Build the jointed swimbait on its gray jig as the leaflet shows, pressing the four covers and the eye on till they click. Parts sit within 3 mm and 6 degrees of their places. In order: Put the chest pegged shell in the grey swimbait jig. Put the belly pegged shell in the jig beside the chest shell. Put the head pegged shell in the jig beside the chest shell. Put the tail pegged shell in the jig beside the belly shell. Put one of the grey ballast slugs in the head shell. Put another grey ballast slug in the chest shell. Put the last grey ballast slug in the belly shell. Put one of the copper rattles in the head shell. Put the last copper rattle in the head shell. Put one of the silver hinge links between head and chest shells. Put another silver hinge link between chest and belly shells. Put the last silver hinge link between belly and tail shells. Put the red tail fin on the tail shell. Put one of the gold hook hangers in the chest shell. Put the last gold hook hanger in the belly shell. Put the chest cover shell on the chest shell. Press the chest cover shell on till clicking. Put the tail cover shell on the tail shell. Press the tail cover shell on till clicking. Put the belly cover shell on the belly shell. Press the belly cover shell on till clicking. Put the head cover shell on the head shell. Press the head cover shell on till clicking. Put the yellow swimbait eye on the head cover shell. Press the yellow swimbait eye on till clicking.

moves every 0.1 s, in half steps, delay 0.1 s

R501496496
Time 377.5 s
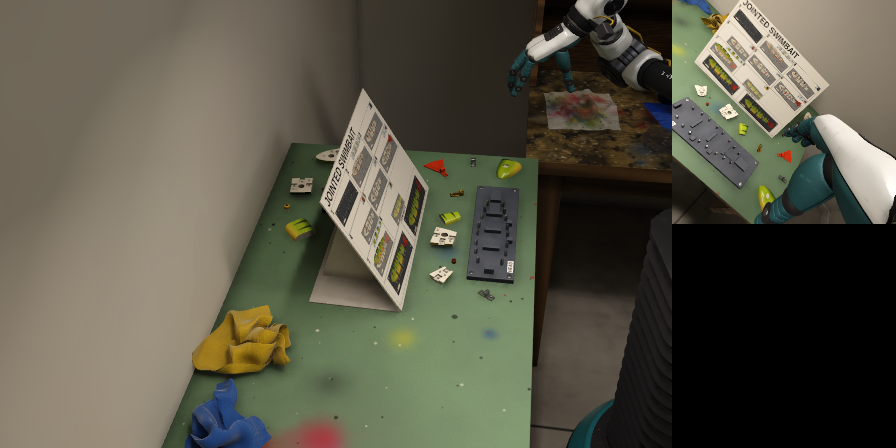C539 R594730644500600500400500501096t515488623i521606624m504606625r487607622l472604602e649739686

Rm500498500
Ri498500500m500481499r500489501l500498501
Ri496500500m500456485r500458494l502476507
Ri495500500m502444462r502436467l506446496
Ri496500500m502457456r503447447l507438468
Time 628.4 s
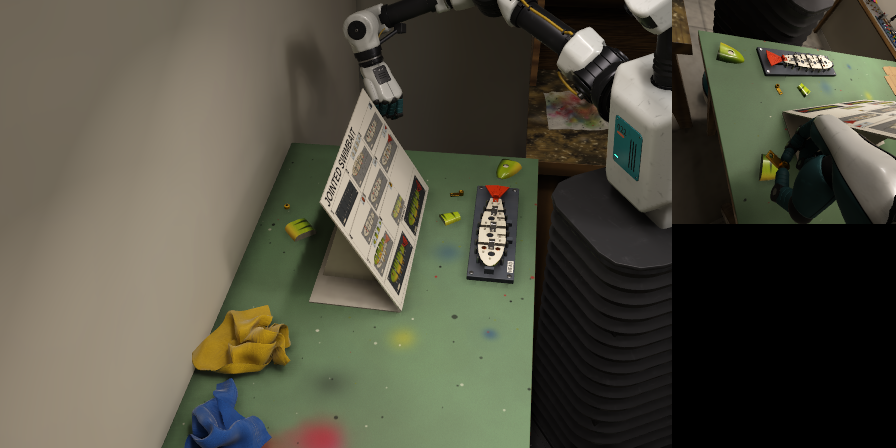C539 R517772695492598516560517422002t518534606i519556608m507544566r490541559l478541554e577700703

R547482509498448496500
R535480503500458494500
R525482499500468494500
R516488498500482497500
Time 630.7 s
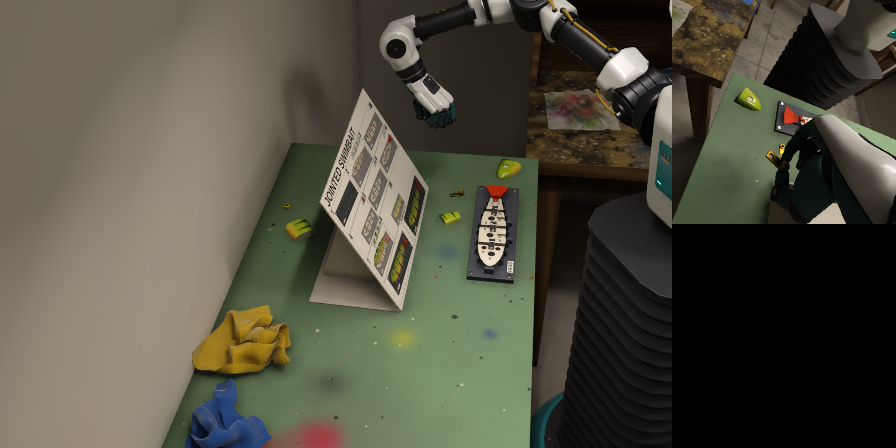C539 R544769668491599511586513451002t518534606i519556608m507544566r490541559l478541554e600699673

B487566499
B487563499
B487559499
B489552499
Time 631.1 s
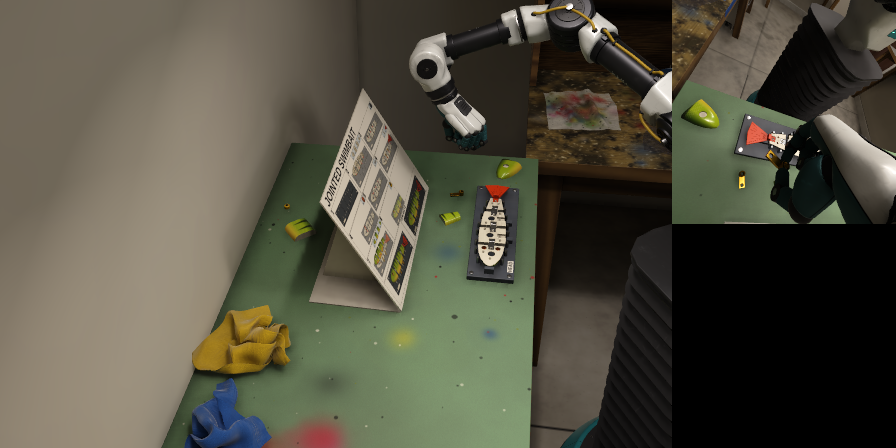C539 R558769644491599511586513451002t518534606i519556608m507544566r490541559l478541554e614699650

B490546499
B492537499
B494526499
B497516499
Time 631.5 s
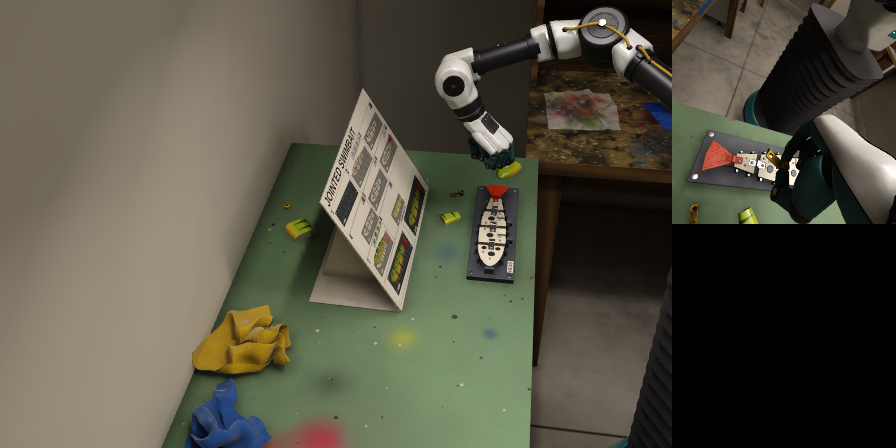C539 R568769628491599511586514451002t518534606i519556608m507544566r490541559l478541554e623700635

hold
hold
Rt501502499r500501500
hold
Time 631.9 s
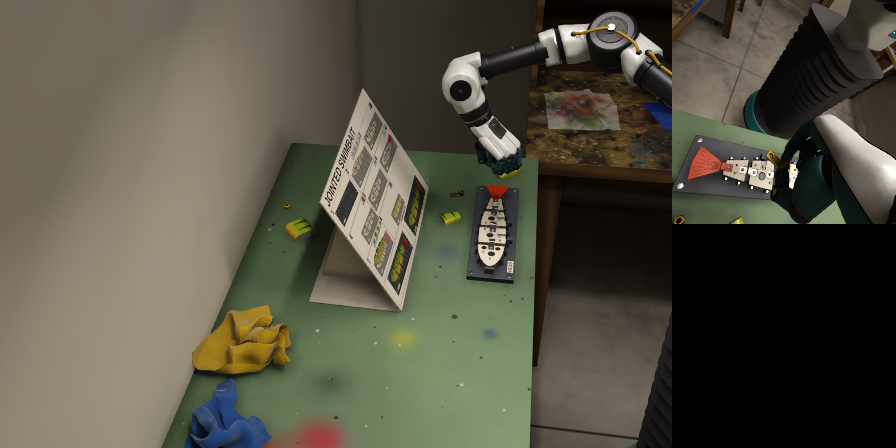C539 R569769627491599511586513451002t518534606i519556608m507544566r490541559l478541554e624700634

hold
hold
hold
hold
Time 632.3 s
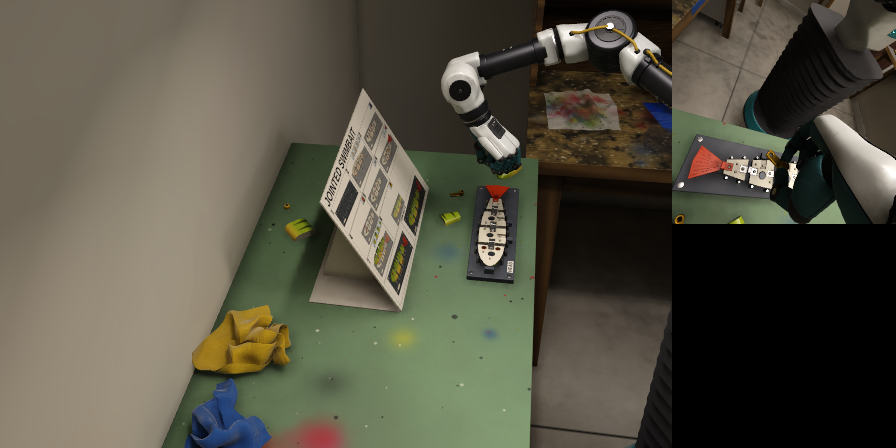C539 R569769626491599511586513451002t518534606i519556608m507544566r490542559l478541554e624699634

R508504494501486499500
R514510486503470497500
R518516478503456497500
R519518474503448497500
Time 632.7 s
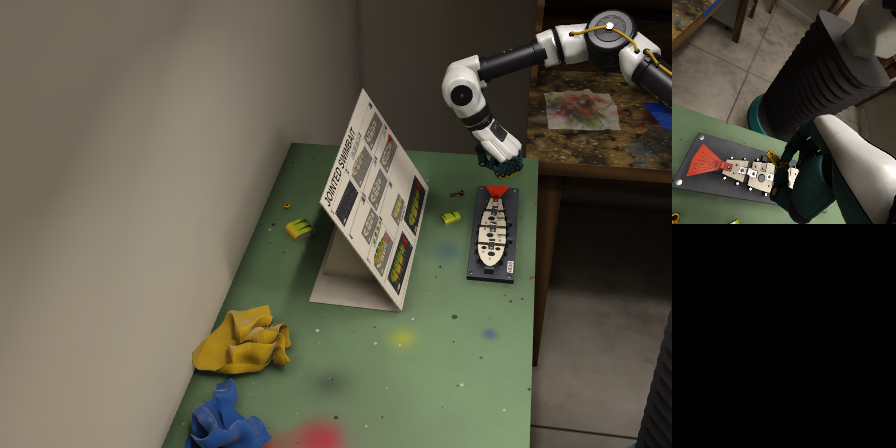C539 R570771625491599511592513463002t518534606i519556608m507544566r490542559l478541554e623698633

R521520475503442494500
R519520477503442494500
R518524478503442494500
R518526481503442494500
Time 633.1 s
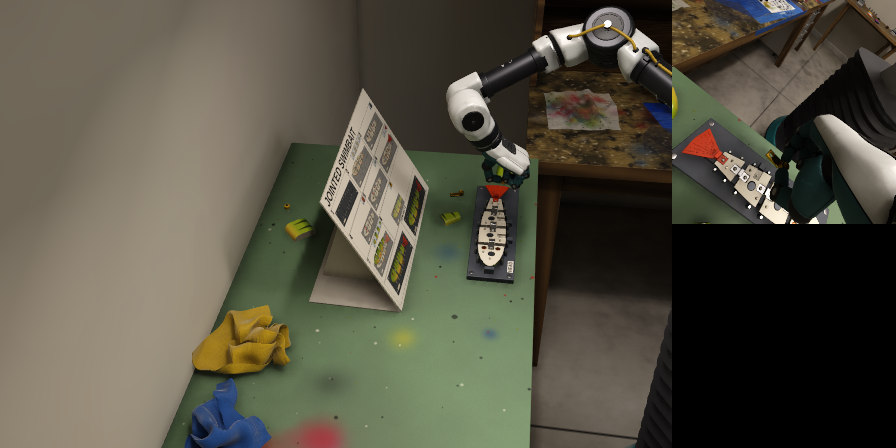C539 R574776620490599509599509504002t518534606i519556608m507544566r490542559l478541554e620694629

R517526483504442493500
R515528484503442491500
R512526484501440493500
R508522486500440494500
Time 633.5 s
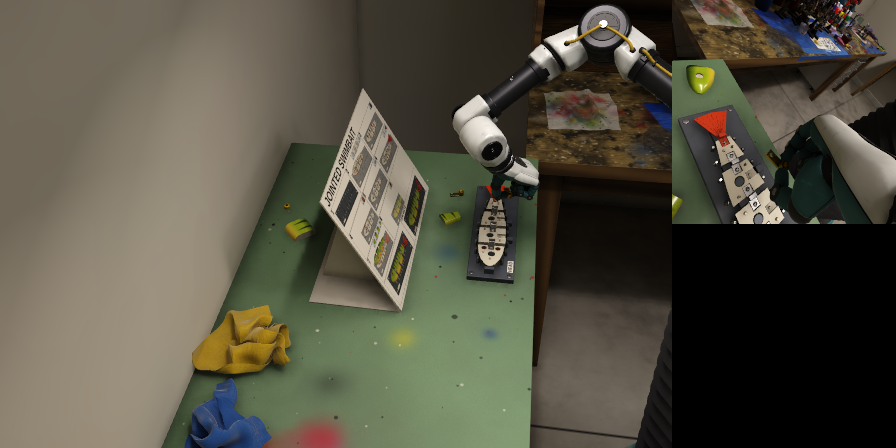C539 R577783617492599508589504545002t518534606i519556608m507544566r490542559l478541554e617691625

R504514484500442494500
R502508483500442494500
R501502482501442496500
R500500480501442496500
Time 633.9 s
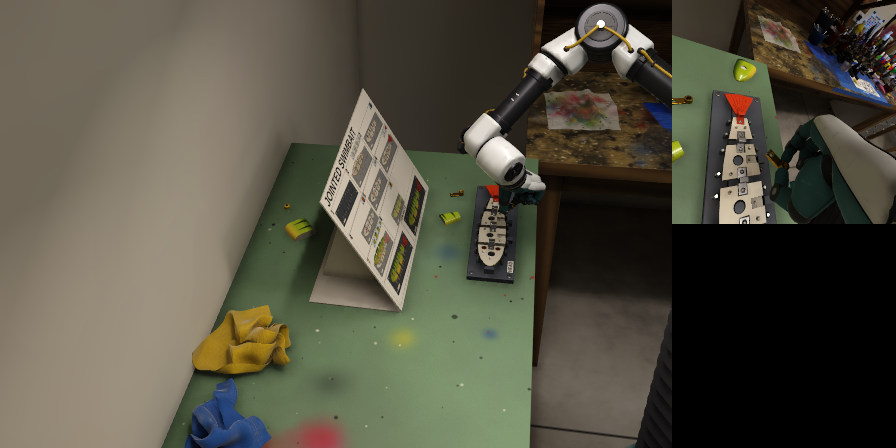C539 R577786613494600504561500579002t518534606i519556608m507544566r490542559l478541554e615688622

R497500480501442493500
R497504480503442491500
R498512479503444491500
R500522480504450493500
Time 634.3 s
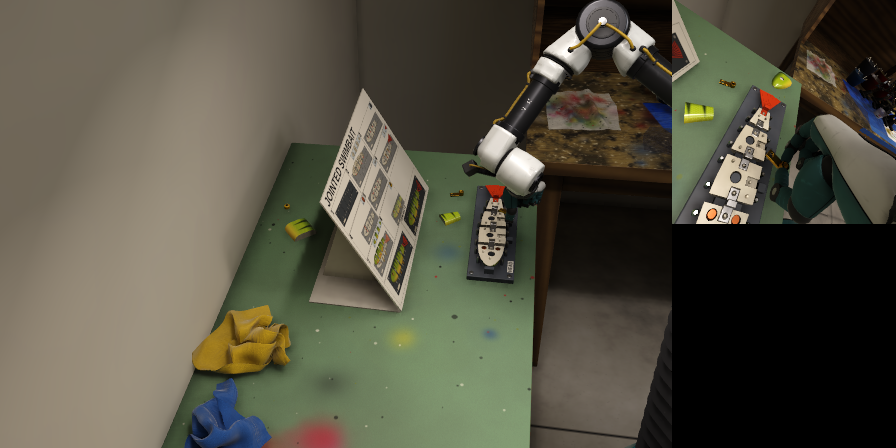C539 R576788609498600504523497597002t518534606i519556608m507544566r490542559l478541554e612684617

R501532484501464496500
R501536490500478497500
R504524496
R504506498500498500500
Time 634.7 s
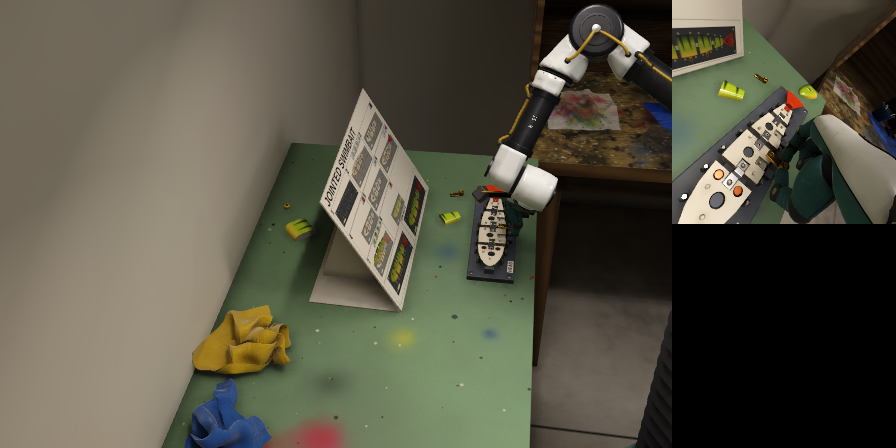C539 R576795607500600505500495600002t518534606i519556608m507544566r490542559l478541554e608685612

hold
hold
hold
hold
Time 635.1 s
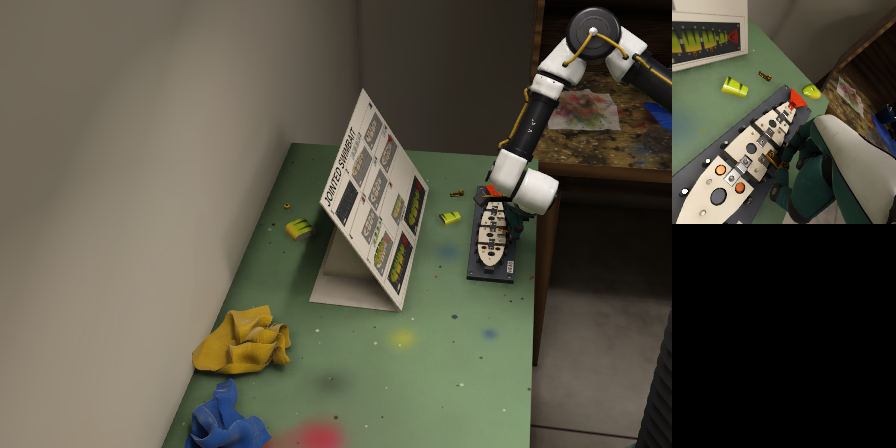C539 R577795607500600504500496600002t518534606i519556608m507544566r490542559l478541554e608685612

R500498500
R500496500
R500496500
R501496499
hold
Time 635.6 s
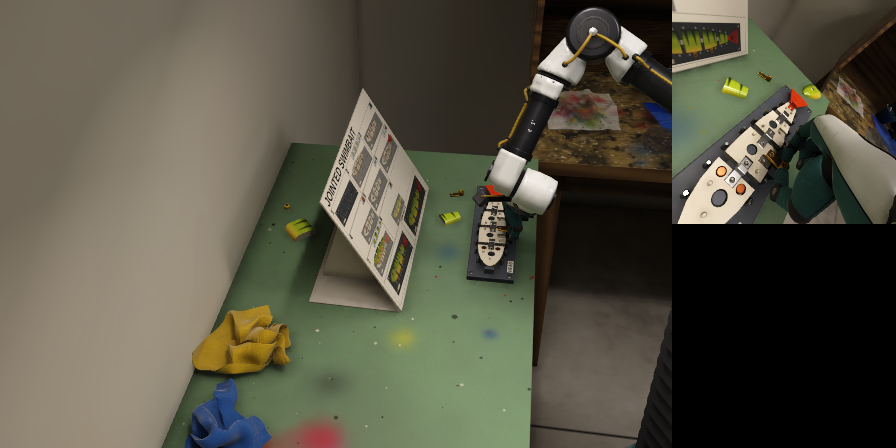C539 R576795607500600504500496600002t518534606i519556608m507544566r490542559l478541554e608685612

hold
R504500498
R504504498501498501500
R504506498501496501500
R504508498
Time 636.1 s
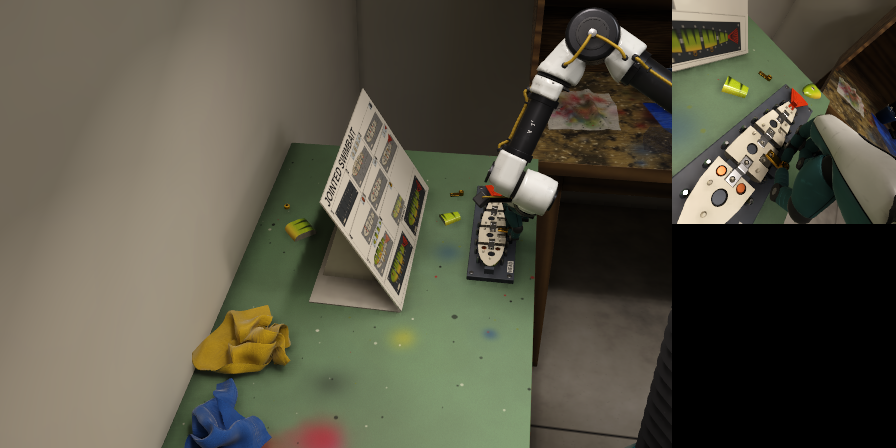C539 R576796607500600505499495600002t518534606i519556608m507544566r490542559l478541554e607685611

R503508500500498500500
R503506500
R501506499
R501504499
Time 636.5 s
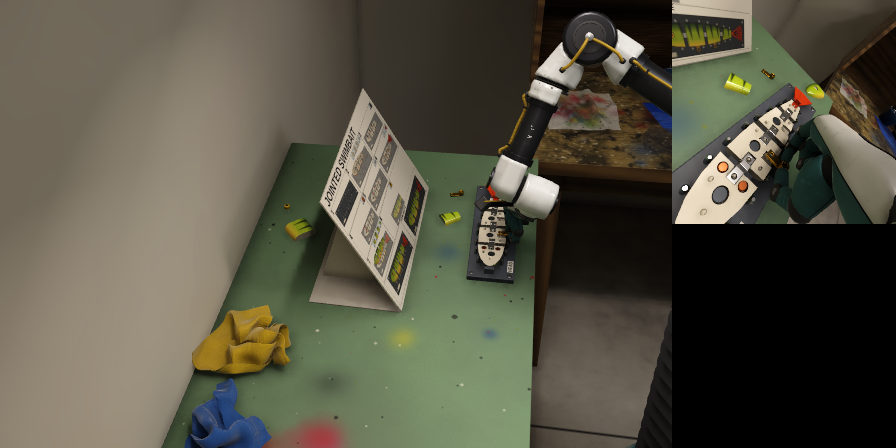C539 R577799607500600505497495600002t518534606i519556608m507544566r490542559l478541554e605686610

hold
R503498497
R501500496
hold
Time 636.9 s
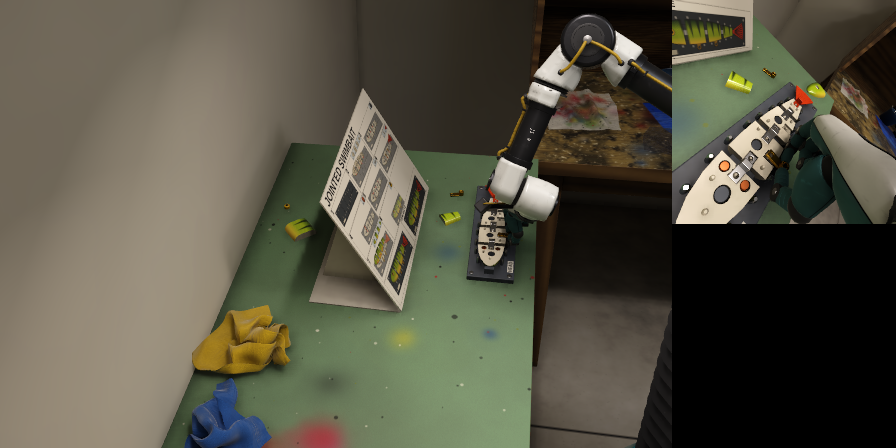C539 R577799607500600505497495600002t518534606i519556608m507544566r490542559l478541554e605686609

R503500497
R503500500
hold
R501500501
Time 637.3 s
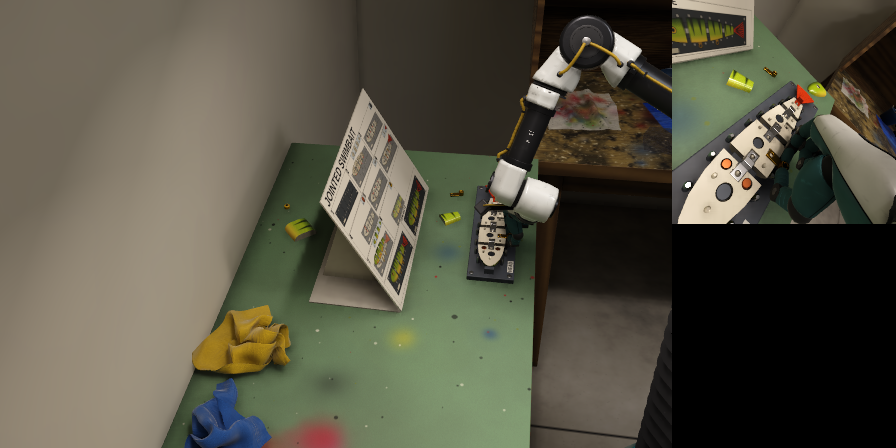C539 R577800607500600505497495600002t518534606i519556608m507544566r490542559l478541554e604686608

hold
hold
R501496499
hold
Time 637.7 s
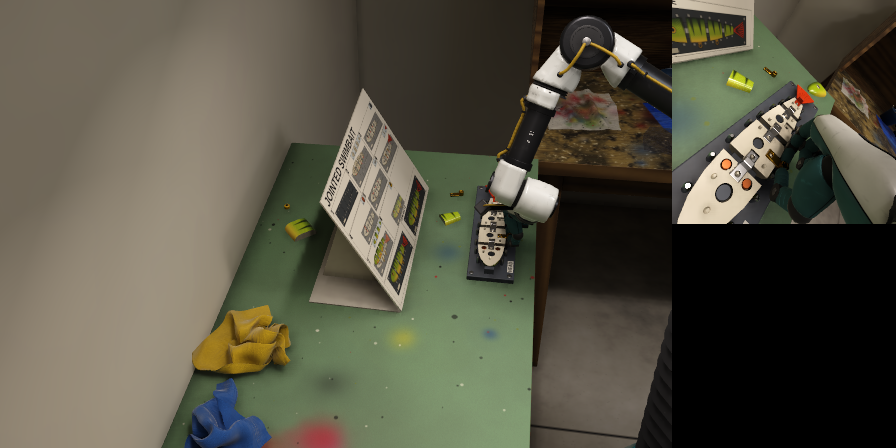C539 R577800607500600505497495600002t518534606i519556608m507544566r490542559l478541554e604686608

hold
R503498500
Rt499502498i500497499
Rt500501500i500499500
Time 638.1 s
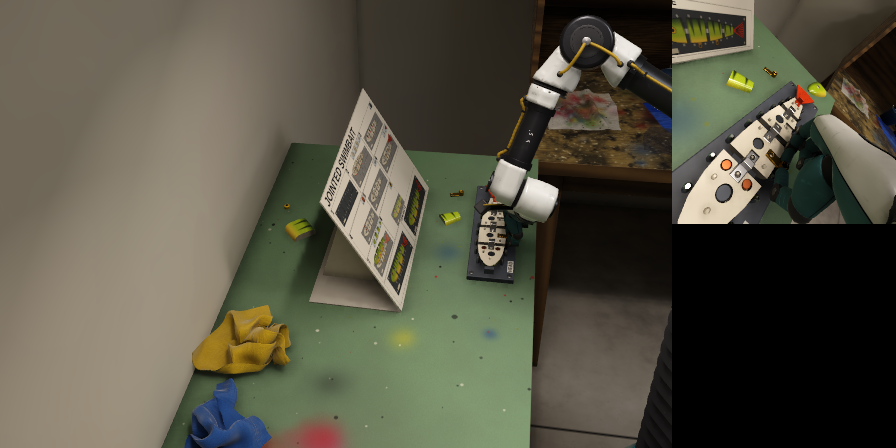C539 R576800607500600505497495600002t518534606i519556608m507544566r490542559l478541554e604686609

Rt500499500i500501500
Rt500497500i500503500
Rt500495500i499505500
Rt500494501i499509500m500500503r500500502l500500502
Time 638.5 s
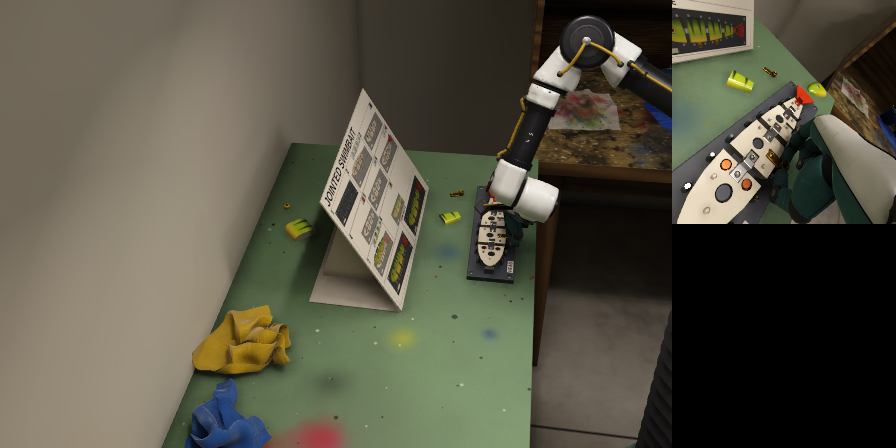C539 R577800607500600505497495600005t518531606i519557607m507544566r490542559l478541554e604686609

Rt499496500i498510501m500499505r500500503l501498503
Ri498510502m500500506r500500503
Rm500500505r500500503l501499503
R503492497t500502500l500500502
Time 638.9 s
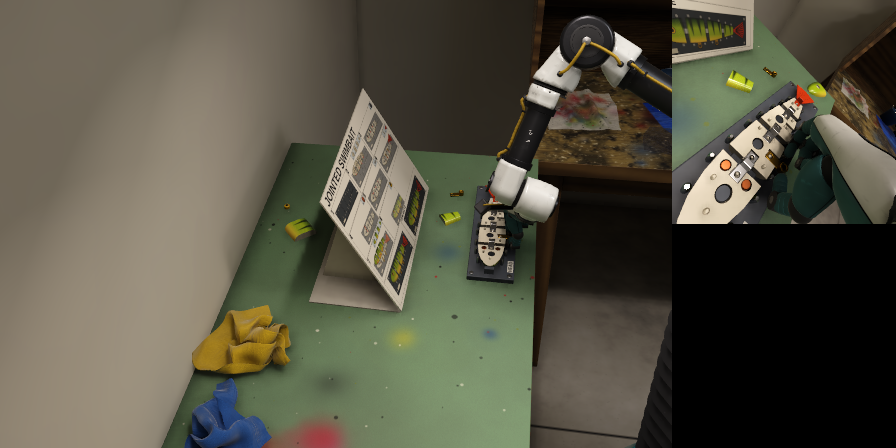C539 R576800607500600505497495600013t517527606i517566607m507544572r490541563l479539557e604686609

R503486497r500500502l500500502
R504474498i500499500
R504464498i500497500r500499501l500500501
R507456498t500501500i501496500r500499501
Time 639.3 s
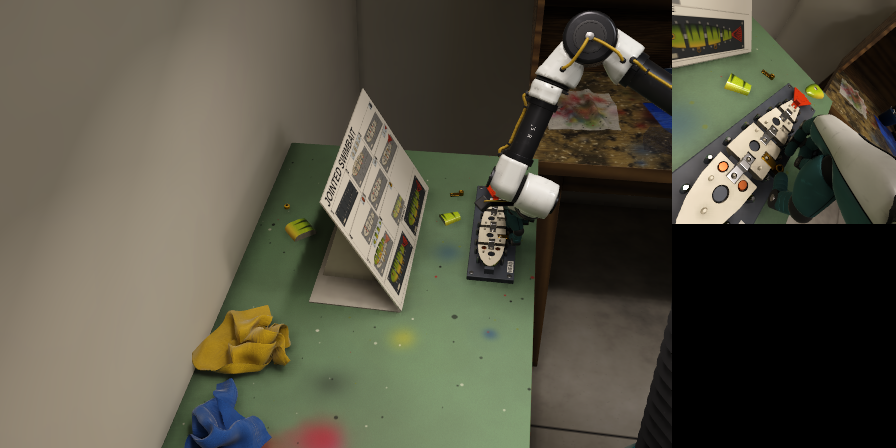C539 R577796607500600505497495600012t518529607i517567608m507544574r490541565l479539559e608685612

R510454498m499500501
R507468498r500499501
R504484498
hold
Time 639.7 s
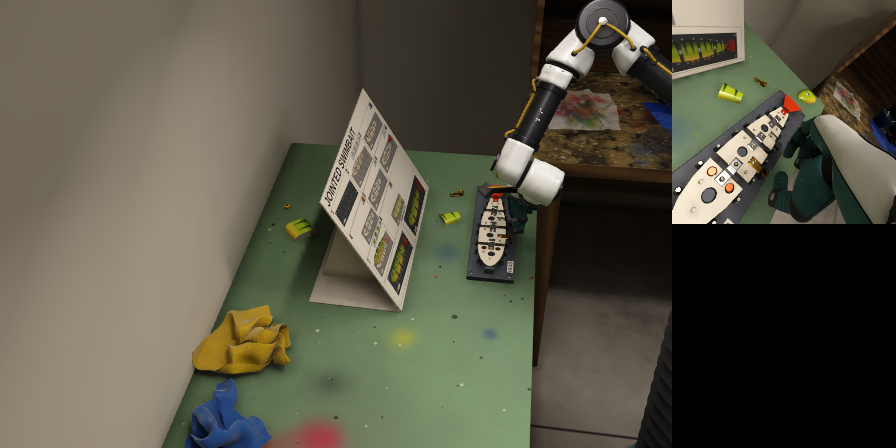C539 R578790607500600505497495600009t518530607i518564608m506544574r490540566l479539559e613683617

hold
R486484520506500497500t500498500i499502500
R471472545508502494500
R458476570507500490500
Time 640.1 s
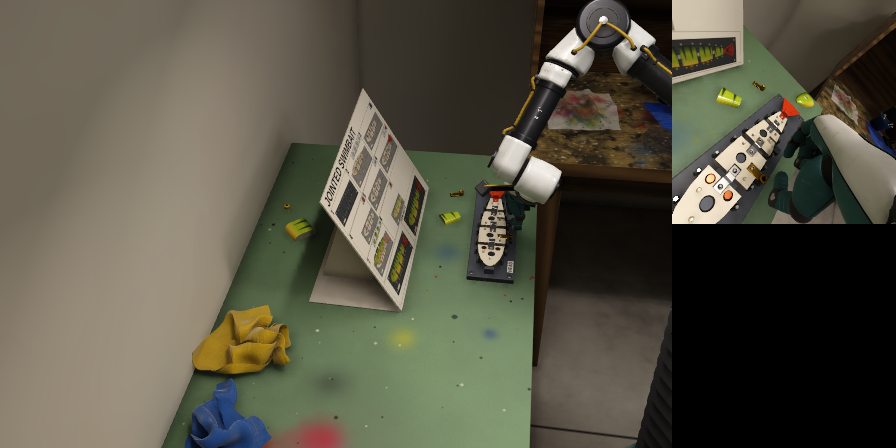C539 R575787611502600508498492600011t517529607i517566608m506544574r490540566l479539559e614684619

R454486586505496486500
R451492600507492484500i500500499
R453494602507490484500
R454494600503488489500
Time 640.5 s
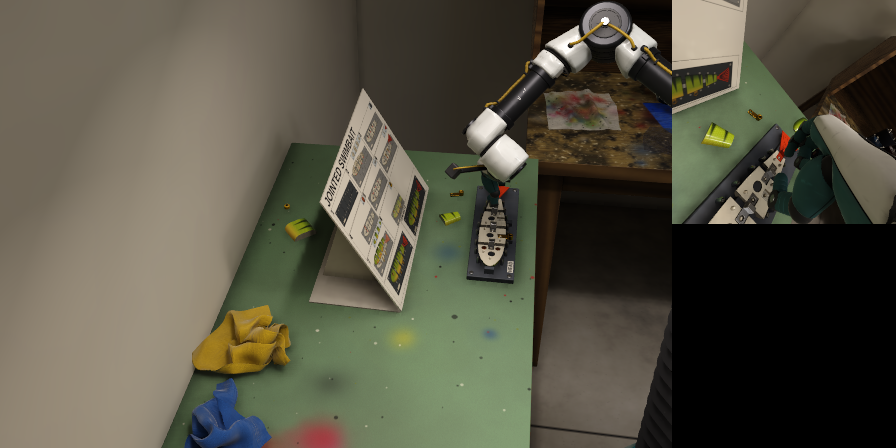C539 R565785632513598512492489599012t517528607i517566608m506544574r490540566l479539559e618692626

R456496599498484490500
R464512596496482493500
R475532584494482494500
R489546555497488497500
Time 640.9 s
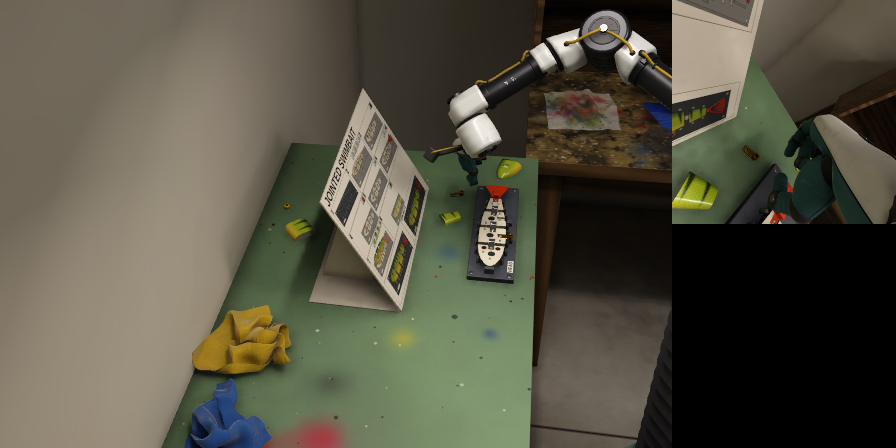C539 R557789651518598510480493598012t517528607i517566607m506544574r490540566l479539559e620699631

R496544524500494500500
R499526504
hold
hold
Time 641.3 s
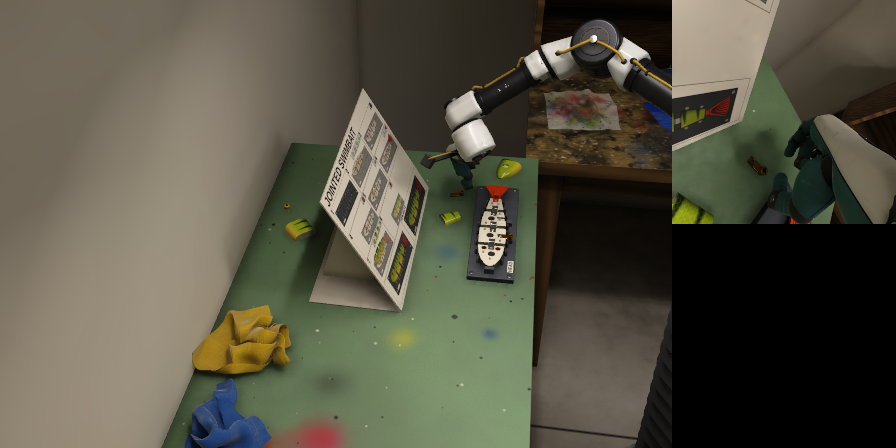C539 R556795655518598511478493597012t517528607i517566607m506544574r490540566l479539559e617701630

hold
R504496498
hold
R504502498
R504512498
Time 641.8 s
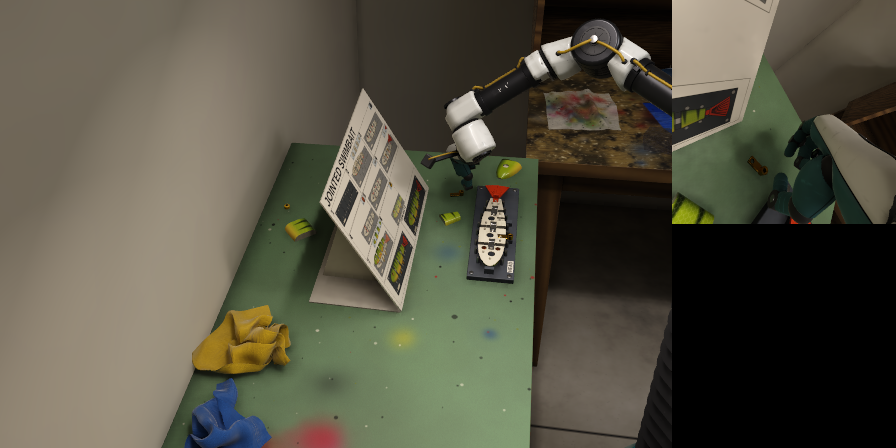C539 R556795655518598511478494597012t517528607i517566607m506544574r490540566l479539559e617701630

R504522498500498500500
R504528498
R504528498
R504526498
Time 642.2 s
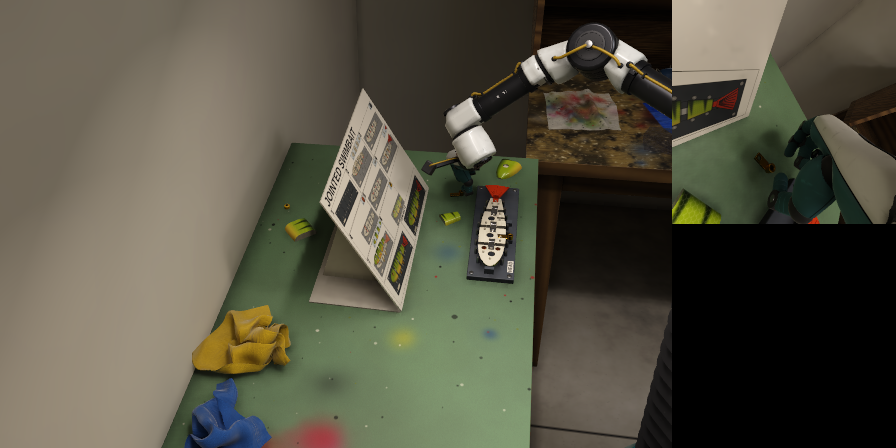C539 R556801655518598511477494597012t517528607i517566607m506544574r490540566l479539559e613702627

R504522498
R503514497
R503506497
R503500500
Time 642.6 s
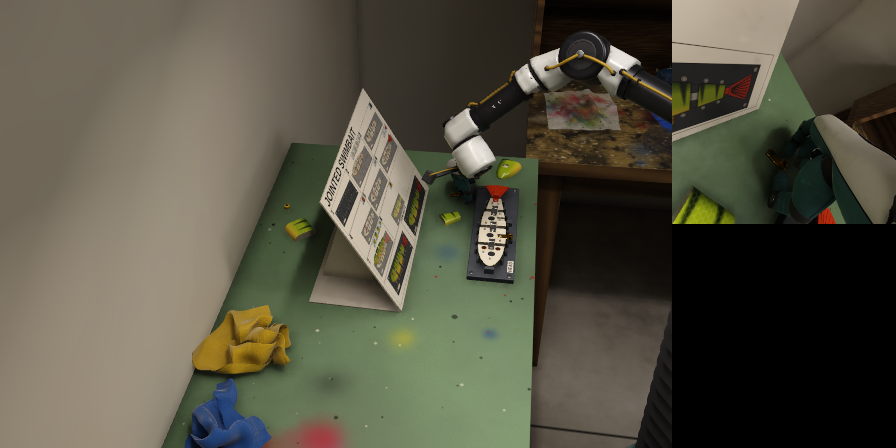C539 R556806655518598511477494597012t517528606i517566607m506544574r490540566l479539559e611703625

hold
hold
Rt501505500i501495500
hold
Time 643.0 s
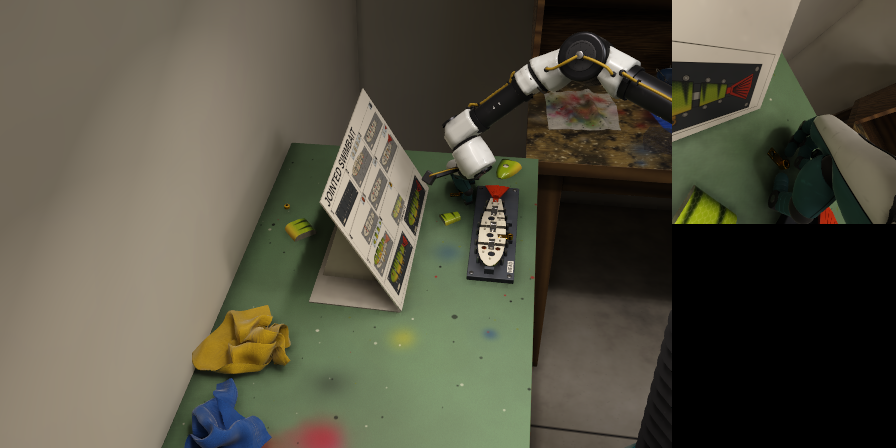C539 R556806655518598511477494597011t517529606i518566608m506544574r490540566l479539559e611704625

R503500500500500500500
Ri500495500
R504498498
Rt500497501i500495500
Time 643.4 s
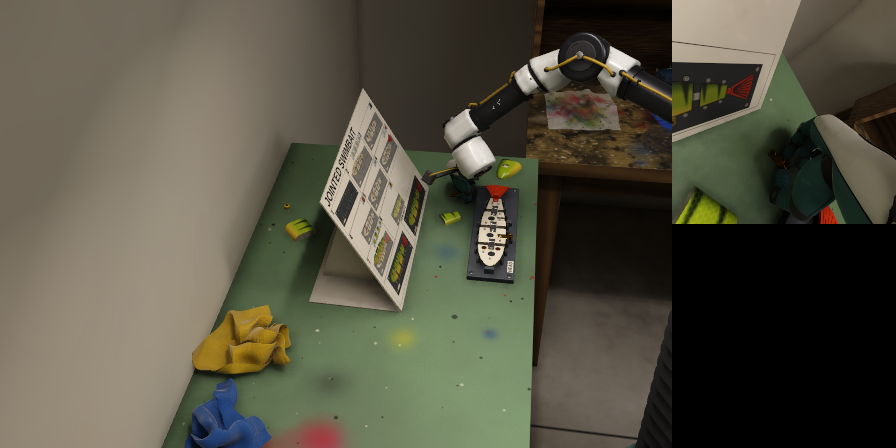C539 R556806655518598510477494597004t517533606i518560608m506544574r490540566l479539559e611704625

Rt500496501i500495501
hold
Ri500495501
Ri501495500
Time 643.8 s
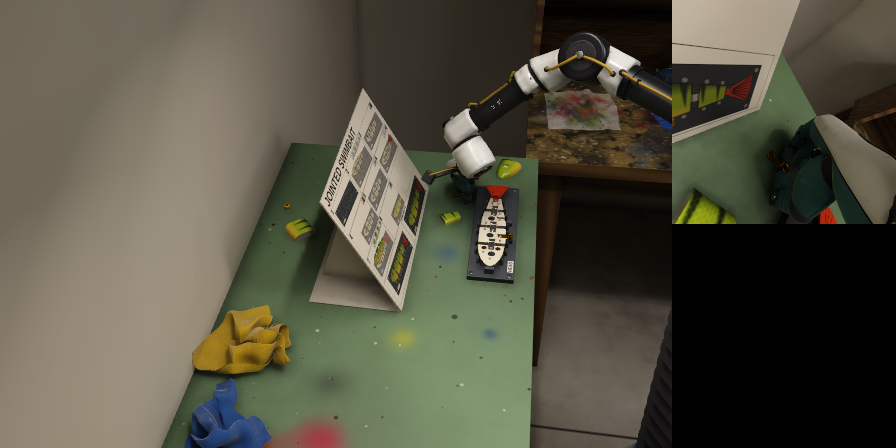C539 R556806655518598511477494597005t517530606i519556608m506544574r490540566l479539559e611703625

Rt500501500i500499499
Rt501504499i501497498m500500498r500501498l500500499
Rm500500497r500500497l501500497
hold
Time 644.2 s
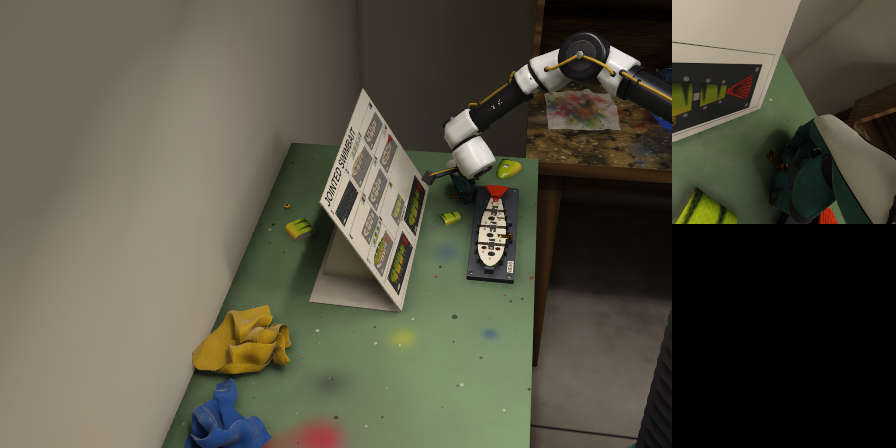C539 R556806655518598510477494597002t518532606i519555607m506544573r490540564l479539558e611704625

R504496501m500500497r500500497
R504488501t500501499m500500497r500500497l500500498
R503476500
R504462498m500500497r499501498l500501498
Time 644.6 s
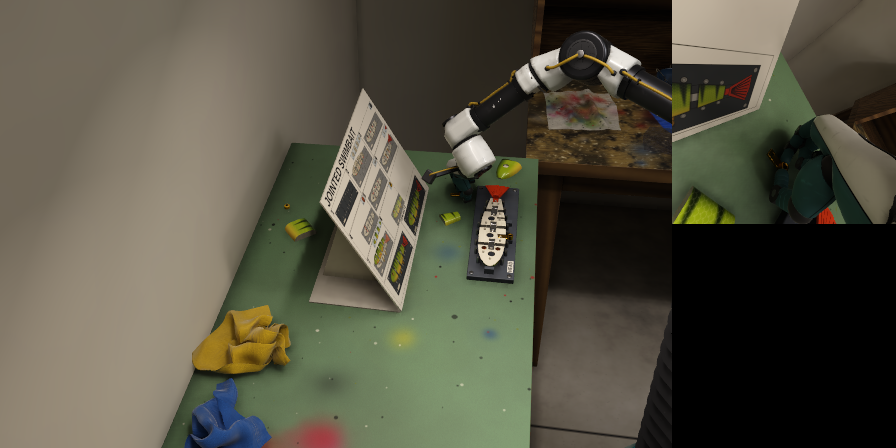C539 R556804655518598510477494597002t518533606i519555608m506544569r491540561l479539555e612703626

R506456497i500497499
R504452498
R503462497
R503480497m500500501
